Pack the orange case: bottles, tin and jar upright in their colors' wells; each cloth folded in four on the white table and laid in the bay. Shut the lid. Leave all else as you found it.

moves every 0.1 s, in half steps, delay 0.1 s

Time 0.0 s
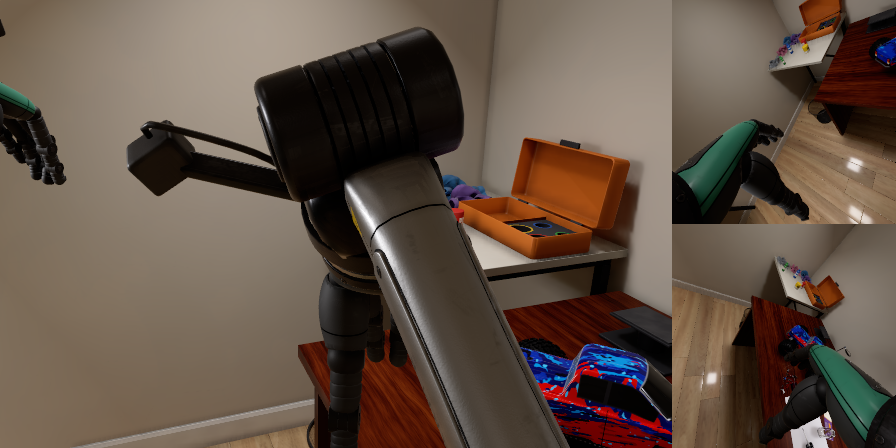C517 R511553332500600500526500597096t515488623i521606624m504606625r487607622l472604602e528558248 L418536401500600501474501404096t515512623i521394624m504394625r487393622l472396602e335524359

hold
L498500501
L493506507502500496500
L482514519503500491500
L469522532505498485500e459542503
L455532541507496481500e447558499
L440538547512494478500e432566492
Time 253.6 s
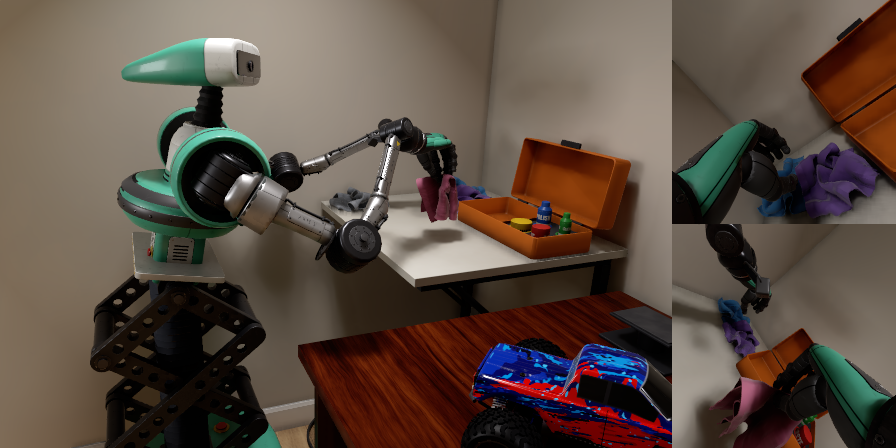C517 R570577615544587521555455570003t513531625i522548625m504551626r488547622l472549609e513597524 L587585680552583520422555471031t515476625i521431625m504431625r488430622l472429609e464589660

R512496514513520494500
R513496516514520496500
R510498512511516495500
R507498510508512497500
R504498507506510498500
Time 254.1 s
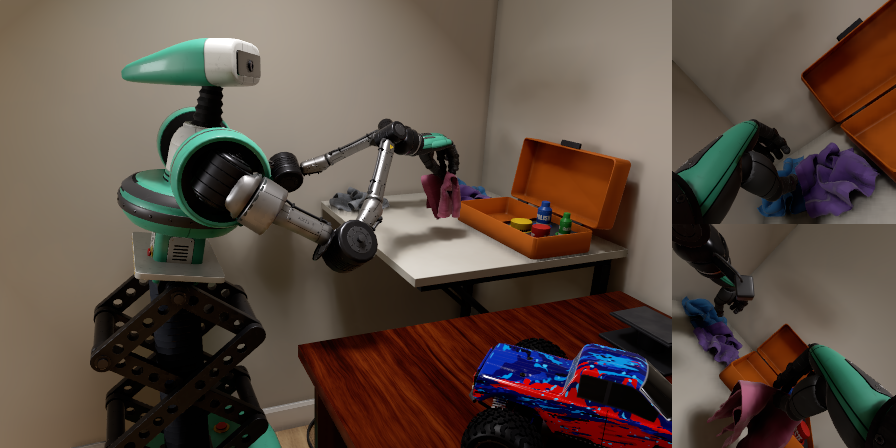C517 R574576619552583523564445554003t513531625i522548625m504551626r488547622l472549609e511599529 L587585680552583520422555471031t515476625i521431625m504431625r488430622l472429609e464589660

R503498505503506498500
hold
R502500499500502500500
hold
hold
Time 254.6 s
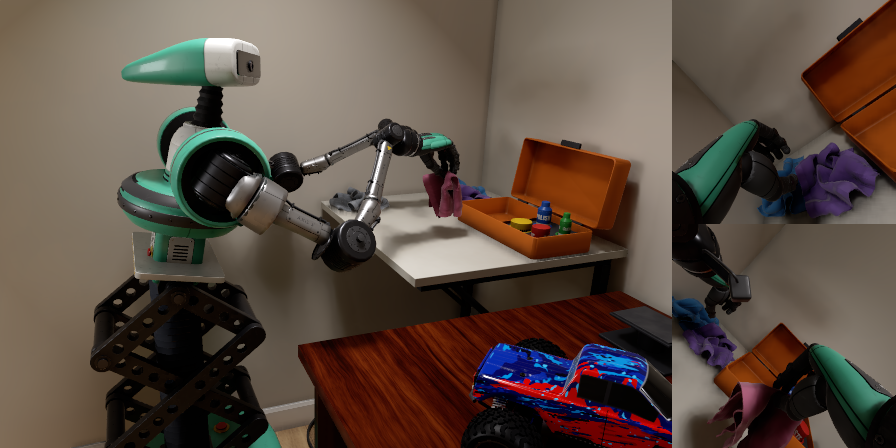C517 R575576620553582523566443549003t513531625i522548625m504551626r488547622l472549609e510600531 L587585680552583520422555471031t515476625i521431625m504431625r488430622l472429609e464589660

hold
hold
hold
hold
hold
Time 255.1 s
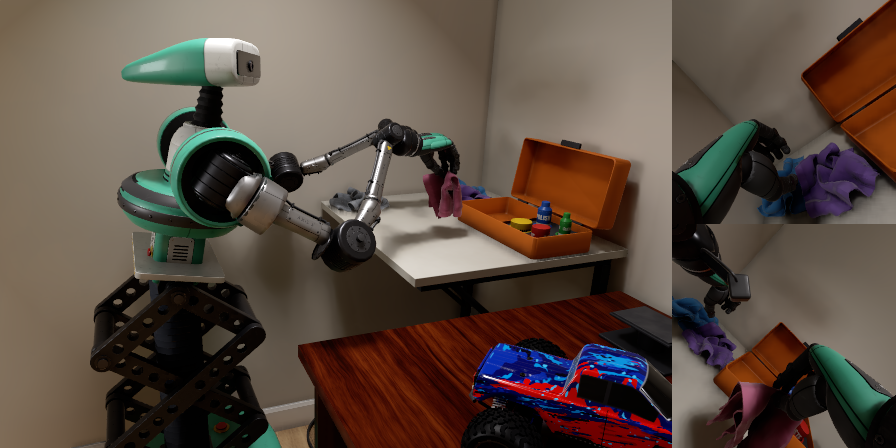C517 R575576620553582522566443549003t513531625i522548625m504551626r488547622l472549609e510600531 L587585680552583520422555471031t515476625i521431625m504431625r488431622l472429609e464589660

hold
hold
hold
hold
hold
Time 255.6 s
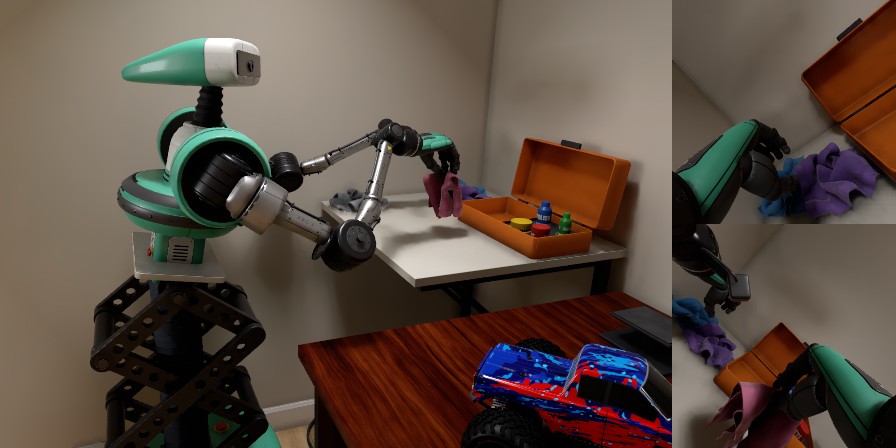C517 R575576620553582522566443549003t513531625i522548625m504551626r488547622l472549609e510600531 L587585680552583520422555471031t515476625i521431625m504431625r488430622l472429609e464589660

hold
hold
hold
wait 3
R505500504e506492494
R514504507501500497500e509484492 L501500502500502500500
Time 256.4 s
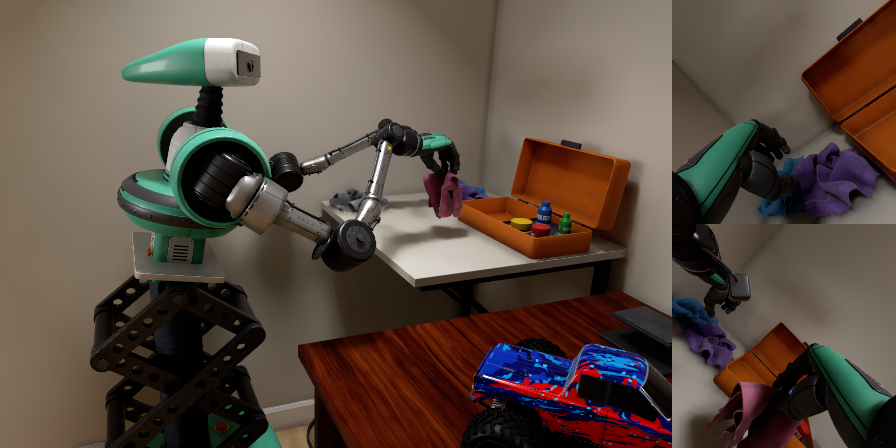C517 R575576620553582522566443549003t513531625i522548625m504551626r488547622l472549609e510600531 L587585680552583520422555471031t515476625i521431625m504431625r488430622l472429609e464589660

R524506511e512480492 L501502504
R531510515502500496500e508484502 L501502504503502501500
R539514520502500496500 L502504506503504501500
R549516523501500494500e508482512 L503502508503506501500
R552520525503500493500e511474510 L501504509501504502500
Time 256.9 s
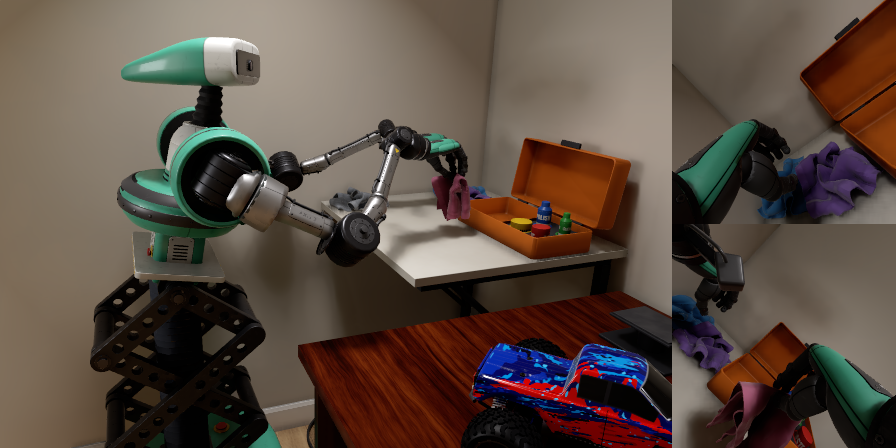C517 R583579625556580523565441548003t513531625i522548625m504551626r488547622l472549609e513594532 L588585681552583520421555474031t515476625i521431625m504431625r488430622l472429609e464588661

R554520524e508476516 L500506507501504502500
R554522524502500496500e502482525 L502504506503506501500
R551524524501500494500 L500506507503506501500
R551524524503500493500 L501504509503504501500
R551526524 L501504509502504503500
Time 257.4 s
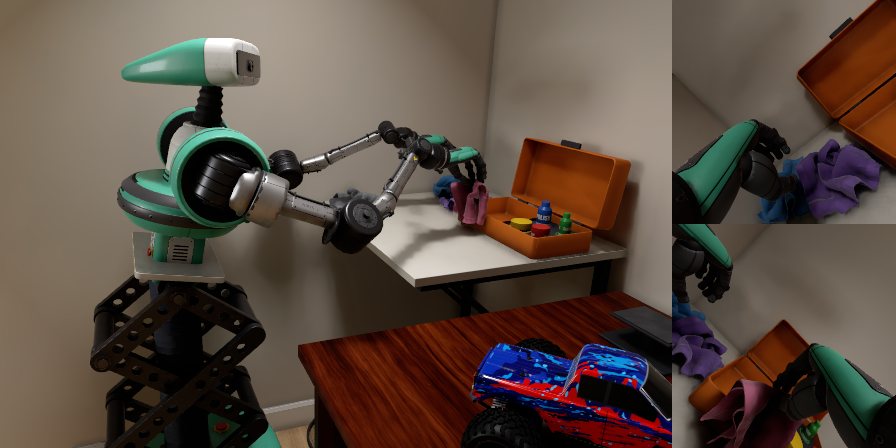C517 R598585632559577524562438547003t513531625i522549625m504551626r488547622l472549609e514589539 L588587684552583519419555479031t515476625i521431625m504431625r488430622l472429609e464588662

R550528522503500493500 L503504508502504503500
R549528520505500492500 L502504506503504501500
R541526516503500493500 L502502506503504501500
R532520512503500493500 L499502506501504502500
R520514508 L499500503
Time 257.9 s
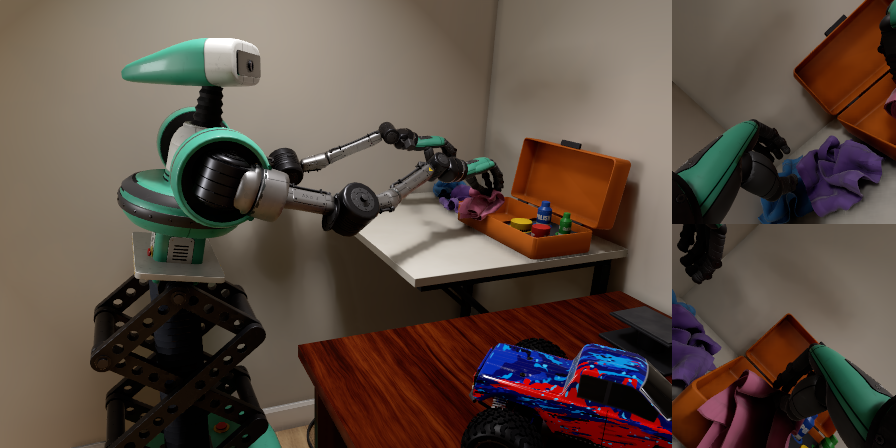C517 R611593637563574526559434546003t513532624i522549625m504551626r488547622l472549609e512582550 L589588686551584519417554483031t515476625i521431625m504431625r488430622l472429609e464586662

R510508505 L499502503
R506504501
hold
R500498500
hold
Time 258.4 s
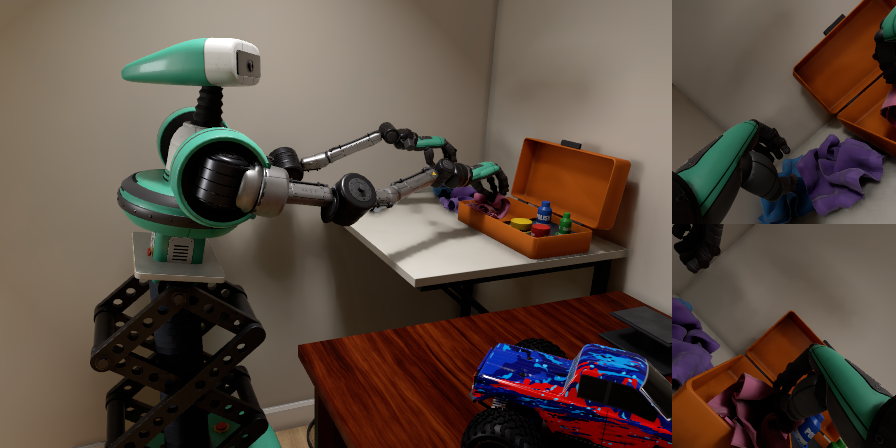C517 R614595638563573526558433545003t513532624i522549625m504551626r488547622l472549609e511580552 L589589686551584519417554483031t515476625i521431625m504431625r488430622l472429609e464586662

hold
hold
hold
L499498498
R499496498 L499496498
Re508508490 Le500504507
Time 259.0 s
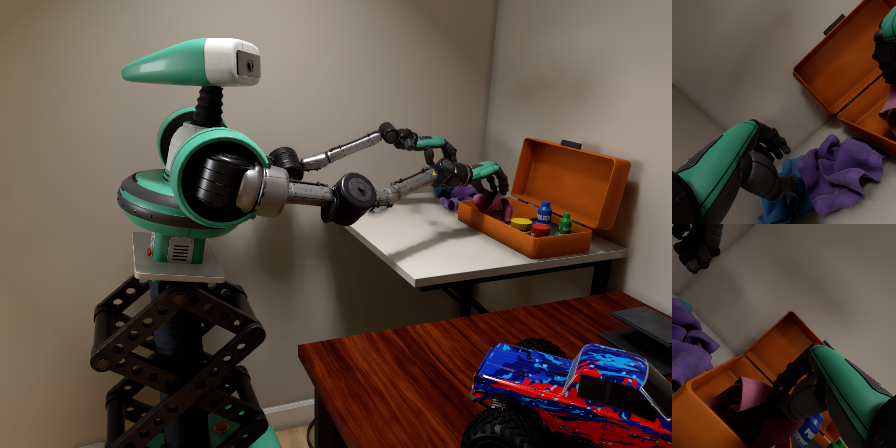C517 R613595639563573526558433545003t513532624i522549625m504551626r488547622l472549609e511580552 L589589686551584519417554483031t515476625i521431625m504431625r488430622l472429609e464586662

R500496500e514520488 L500496500e502512511
Re517532486 L500498500e505524511
R501496502502500499500e520536487 Le509528511
Re522540486 L500494500e510532512
Re524542489 Le513534513
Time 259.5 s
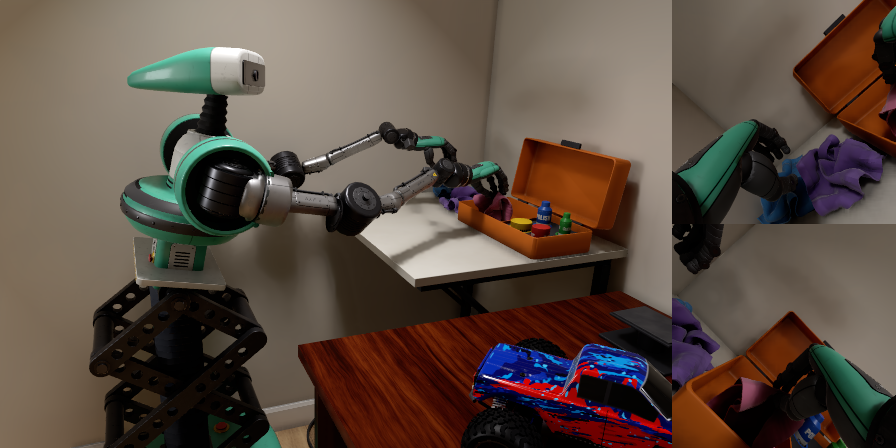C517 R613595639564573526558432545003t513532624i522549625m504551626r488547622l472549609e514586550 L589589686551584519417554483031t515476625i521431625m504431625r488431622l472429609e465590665

R498496501e525544491 Le514536515
Re524544494 Le517538515
Re526542495 Le516538513
Re524538496 Le518534512
R500498500e521534499 Le517530511
